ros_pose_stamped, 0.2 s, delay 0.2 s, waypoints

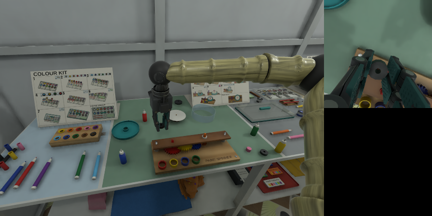R 611 -119 908, 1 0 -100, 8 -100 0, 26. Base. Camera 137 -20 1304, 82 -18 -54, -21 -98 0
pose: {position: {x: 0.6112, y: -0.1190, z: 0.9081}, orientation: {x: 0.999, y: 0.042, z: 0.003, w: 0.001}}
gripper: {position: 0.0256}
base: {forward: 0.0000, left: 0.0000, turn_left: 0.000}

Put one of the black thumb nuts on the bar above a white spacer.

pose: {position: {x: 0.5503, y: -0.0869, z: 0.8998}, orientation: {x: 0.956, y: 0.292, z: -0.002, w: -0.001}}
gripper: {position: 0.0004}
base: {forward: 0.0001, left: 0.0000, turn_left: 0.000}
